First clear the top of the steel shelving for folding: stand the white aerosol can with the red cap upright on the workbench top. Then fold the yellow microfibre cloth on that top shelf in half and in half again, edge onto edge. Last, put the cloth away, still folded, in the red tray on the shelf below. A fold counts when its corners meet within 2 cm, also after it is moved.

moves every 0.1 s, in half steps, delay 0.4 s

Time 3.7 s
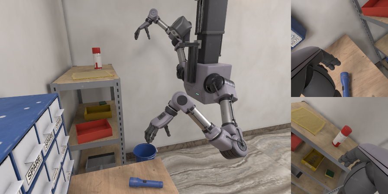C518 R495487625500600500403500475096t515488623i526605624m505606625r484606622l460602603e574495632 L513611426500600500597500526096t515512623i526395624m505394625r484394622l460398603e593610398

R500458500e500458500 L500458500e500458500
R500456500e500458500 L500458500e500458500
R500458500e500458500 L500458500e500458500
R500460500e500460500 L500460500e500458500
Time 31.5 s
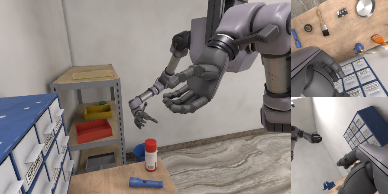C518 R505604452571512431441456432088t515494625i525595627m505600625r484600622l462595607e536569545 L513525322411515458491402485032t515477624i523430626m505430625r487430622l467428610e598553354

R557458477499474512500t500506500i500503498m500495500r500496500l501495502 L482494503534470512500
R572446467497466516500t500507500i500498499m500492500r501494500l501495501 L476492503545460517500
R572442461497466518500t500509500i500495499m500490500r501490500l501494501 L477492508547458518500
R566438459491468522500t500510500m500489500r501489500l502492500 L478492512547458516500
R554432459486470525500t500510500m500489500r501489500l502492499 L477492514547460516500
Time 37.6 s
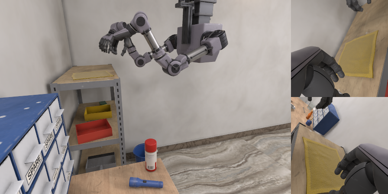C518 R428512566476597489472482406032t515523625i523570625m505570625r487570622l467571609e488536604 L461512493476597489590517459032t515477624i523430626m505430625r487430622l467428610e538534487

hold
hold
R497508495501498498500 L492508506501504498500
R495520488504494495500 L483520514502506494500
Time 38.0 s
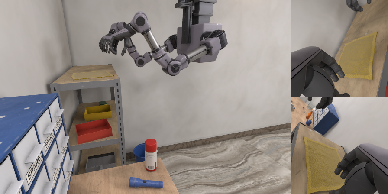C518 R428512566476597489472482406032t515523625i523570625m505570625r487570622l467571609e488536605 L460512493476597489589517459032t515477624i523430626m505430625r487430622l467428610e538534489

R492536479507490492500 L470534525503512490500
R489546472508486488500 L459546532504518487500
R487556467508484486500 L451556538505520483500
R485558464509484484500 L448560541505522483500
R487560465509484484500 L448562541505522483500
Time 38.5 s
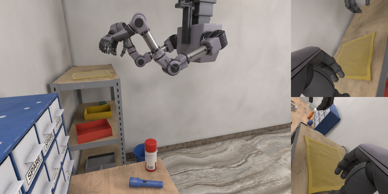C518 R427515565478597490473484405032t515523625i523570625m505570625r487570622l467571609e488536604 L459514495478597490589516457032t515477624i523430626m505430625r487430622l467428610e537534490

R487560465510484486500 L450562542504520485500
R489556472507486490500 L459556534503516488500
R492554477505490491500 L470554525503512490500
R495546488504494495500 L483546514501508496500
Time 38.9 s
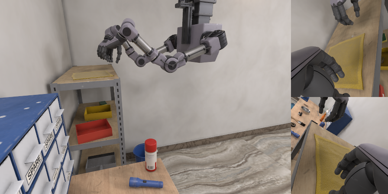C518 R425526559490599494483492402032t515523625i523570625m505570625r487570622l467571609e489534597 L449526503489599496583507445032t515477624i523430626m505430625r487430622l467428610e534529493

R499540496 L492540506
R500530500 L498530501
R500520500 L500520500
R498512499 L498512499
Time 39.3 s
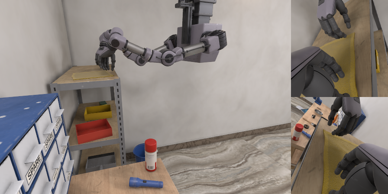C518 R423538553500600499493499400032t515523625i523570625m505570625r487570622l467571609e489532592 L441538510500600500576500435032t515477624i523430626m505430625r487430622l467428610e531520495

R500508500 L500508500
L501506498501500498500i500499500
Rt499500500m500500501
hold
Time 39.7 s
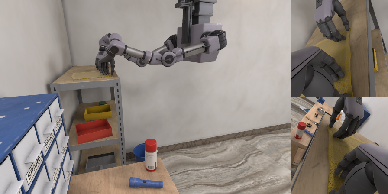C518 R423545552500600500494500400032t515523625i523570625m505570625r487570622l467571609e490534591 L440545511500600500575500433032t515477624i523430626m505430625r487430622l467428610e531522496

hold
R501504498t500504500i500497500m500497500r500496500l501497500 L499504502t500497500i500503500m500503500r500504500l501503500
R501502496t500505500i500496500m500495500r501494500l501495500 L499504504t500495500i500505500m500504500r500505500l501504500
R500502494t500505500i500496500m500495500 L496504505m500504500r500505500l501505500
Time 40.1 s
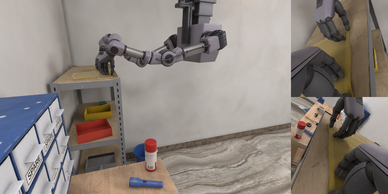C518 R423546552500600500494500400032t516523624i523570625m505570625r487570622l467571609e490535591 L440545511500600500574500433031t515477624i523430625m505430625r487430622l467428610e531521496

R500504494t500505500i500496500m500495500r501494500l501495500 L496504505t500495500i500505500m500504500r500505500l501505500
R500502492t500505500i500496500m500495500r501494500l501495500 L494504505t500496500i500505500m500504501r500505500l501506500
R502502492i500496500m500495500r501494500l501495500 L494504505t500496500i500505500m500504501r500505500l501506500
R502504492t500505500i500496500m500495500r501494499l501495500 L497504503t500496500i500505500m500504500r500505500l501506500
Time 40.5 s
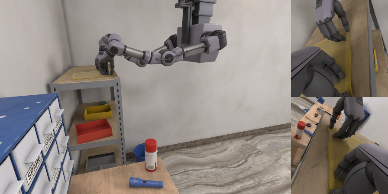C518 R423545551500600500494500400026t515527625i522567625m505567625r488566622l468568609e490535591 L439545512500600500574500433026t515474624i522433625m505433625r487433622l467432610e531521496

R500504492t500505500i500496500m500495500r501494499l501495500 L497504503t500495500i500505500m500505500r500505500l501506500
R500502492t500505500i500496500m500495500r501494500l501495500 L496504505t500495500i500505500m500505500r500505500l501506500
R500502492t500506500i500496500m500495500l501495500 L496504505t500495500i499505500m500504500r500505500l501506500
Rt500506499i500496500m500495500r500495500l501494500 L497504503t501494500i499505500m500505500r500506500l501506500
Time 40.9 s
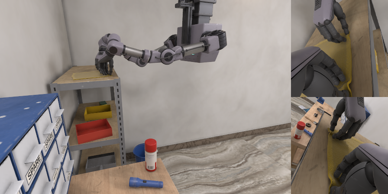C518 R423545550500600500494500400015t515531625i522562625m505561625r488559622l469562609e490534590 L438545513500600500574500433016t515470624i522439625m505439625r488439622l469438610e530518496

Rt500506499i500496500m500495500r501494500l501494500 L499502502t501493500i499506500m500505500r500506500l501507499
R500496500t501507499i500495500m500495500l501494500 L500496500t501493499i499506499m500505500r501506500
R500486500t501502500i499495500m500494500l501495500 L501488498t501492499i499507498m500505500r500505500
R498472499t501503499i499494499m500493499 L499474498t501495499m500506499l500501500
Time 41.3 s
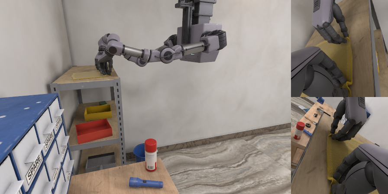C518 R423545548500600500494500400005t514536625i521558625m505555625r489553622l470556610e490533589 L437545514500600500575500433006t514466625i521445626m505444625r489445622l470446610e530517497

R496462499i499493499 L496462499i500503499m500502499
R494466498i499493498 L494464498t502488497i499506498m500503498
R496478499t501508498i500497499m500497498 L496476499t502482494i499509497m500504497
R500488500t502514496i500496498m500496498 Lt503479493i499511496m500506497
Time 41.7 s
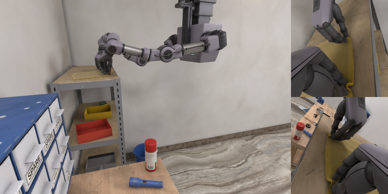C518 R423543548500600500494500400003t514535626i521555626m505551627r489547622l471549610e490532588 L437544513500600500575500433001t514464626i521448626m505448626r489452622l472451609e530515496

Rt502520494i500494497m500494497
Rt503522493i499491496
hold
Ri499492497m500493496
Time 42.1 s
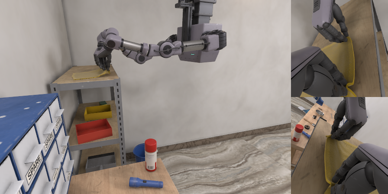C518 R422537548500600500494500400003t514533626i521552626m505549627r489547622l472548610e488528587 L436537513500600500575500433000t514463626i521448626m505448626r489453622l472452609e529509496

R500500500 L502498499
R506490493499500504500 L508490494499498502500
R514478487498500508500 L514478487499498504500
R526462476494500513500 L524462476498498506500
R535448466491500518500 L533446466496498507500
R540440462490500520500 L540440462495498509500
